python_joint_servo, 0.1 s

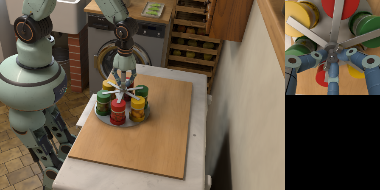R joints 11 18 118 2 40 9, 409 -79 151, 0 0 -100, 93 -36 0, 16, tips 0 -17 147, 15 8 147, -10 8 146. Torso joints 314. Base. Camera 631 -1138 885, -10 80 -59, 98 18 8
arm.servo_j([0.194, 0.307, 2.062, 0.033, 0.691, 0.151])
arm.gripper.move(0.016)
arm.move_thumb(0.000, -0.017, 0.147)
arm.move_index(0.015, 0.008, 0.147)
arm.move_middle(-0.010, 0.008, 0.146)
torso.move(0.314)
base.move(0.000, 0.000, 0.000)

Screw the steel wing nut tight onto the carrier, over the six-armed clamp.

arm.servo_j([0.200, 0.304, 2.071, 0.034, 0.683, 0.520])
arm.gripper.move(0.001)
arm.move_thumb(0.000, -0.013, 0.145)
arm.move_index(0.009, 0.004, 0.144)
arm.move_middle(-0.010, 0.006, 0.145)
